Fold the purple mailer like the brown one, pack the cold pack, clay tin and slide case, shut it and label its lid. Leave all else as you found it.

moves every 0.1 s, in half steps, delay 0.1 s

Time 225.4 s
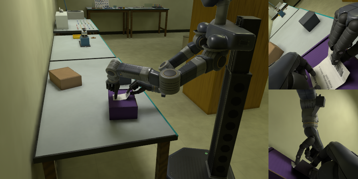C525 R496642555418557494443418496000t515541624i516553625m507545563r490543556l478542550e562633638 L478646552499600500513500401012t514472624i515434625m506457574r490459566l479461560e542595485

R501498502t500496500i500504500 L535514503t502500501
Rt500501500i500499500 L527514504
Rt500491500i499507500m500500502r500499502l500499501 L518516502
Rt500488500i499509500m500501504r500499504l501498505 Lt503502501i500499500
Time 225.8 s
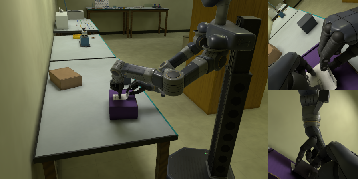C525 R495641555418557494443418496000t515538624i516556625m507545563r490543556l478542550e562632638 L483646553499600501513501401011t513471624i515433626m506457574r490459566l479461560e545595481

Rt500486500m500500505l500499504 Lt504502500
Rt499489500i499506500m500498507r500499506l501498504 L509516501t505502500
Rt499492501r500499505l500499504 Lt506503500
Rr500499505l501499504 Li501500500
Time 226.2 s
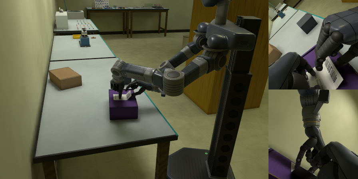C525 R496641555418557494443418496014t515525623i515565625m507544570r490541562l478539555e562632638 L483646553499600501513501401012t514472624i515433625m506457574r490459566l479461560e546595481

R505502502m499500502r500500502
R510502503t500499501m499500502r500500502e497498503 Lt503502501
R511500502t500501500m500500502r500500501l500500501 Lt501501501
R514498504t499503500 Lt500496499i501505499m500500499r500500499l500500499
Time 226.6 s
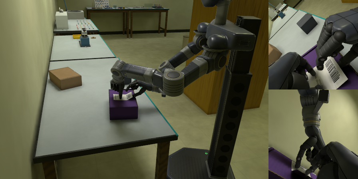C525 R497642555418557494443418496019t516521625i515567625m506543573r490541566l479539559e562632638 L483646553499600501513501401013t516472624i515433625m506457574r490459566l479461560e546595481

R513498502t499504500 Lt500492498i501510498m500500497r500500497l501500497
Rt498504500 Lt500491498
Rt498504499 Lm500500497r500500497
Rt498504499 Lt500498500i501505499m500500497r500500497l501500498
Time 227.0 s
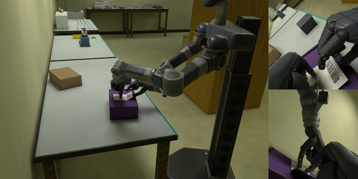C525 R498642555418557494443418496015t516525625i515567625m507543574r490540566l479539559e562633638 L483646554499600501513501401003t516465622i515438624m506457571r490460563l479461557e546595481

R506498500 Lt499508502i500495501m500500502r500500502l500500502
R518498502t500501500 Li500494502m500500502r500500504l500500502
R527498504 Lt499509502i499493502
R531498504 L508510497t499509502m500500502l500500502
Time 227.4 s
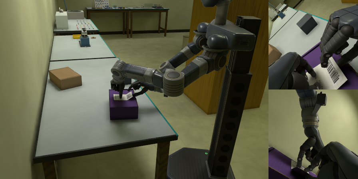C525 R500642556418557494443418496012t514528624i515567625m507543574r490540566l479539559e562633639 L483646553499600501513501401006t516467623i516436625m506457572r490460565l479461558e546595481

R530494507500502500500t500499500i500501500 L513510500t499508501i499494501
R520472508t500499500e497496503 L522510503t499508501i499494501m500500502
R506450517t500495500i500504500e489486512 L533510503
R497448546t500492500i500507500e495488542 L540510505i500496501
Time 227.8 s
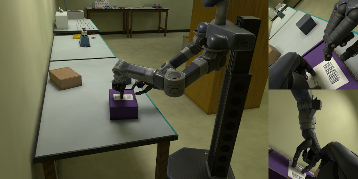C525 R505639556418557494443418496013t515527624i515567625m507543574r490540566l479539559e564634639 L485646553499600501513501401013t514473624i515433625m506457574r490460566l479461560e547595480

R491456573t501496500i500504500e507492570 L542510507
R489458586t501490500i500510500e515492581 L542510507t502501501
R490458588t500496500i500503500e520488582 L541508507i501500500
R490460588t500489500i500510500e524484581 L540508505t503498500
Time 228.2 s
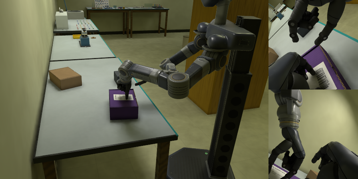C525 R503628572418557494443418496027t515518625i515576625m507543574r490540566l479539559e565632652 L493646554499600501513501401018t513477625i515430626m506457574r490460566l479461560e550595476

R490464582t500488500i500512500e523482574 L539508503499502498500i500501500
R494476551 L526508502t504497500i500501500
Li500502500
L506506500t502497500
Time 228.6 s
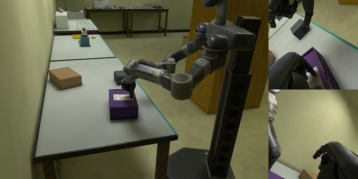C525 R502622586418557494443418496044t515507625i515588625m507543574r490540566l479539559e569629667 L499646555499600500512501401016t515475625i515431626m506457574r490460566l479461560e553596474

Li500502500
Li500503500
R503500501 Lt502497500
Li501503499
R503500501 Li501503499
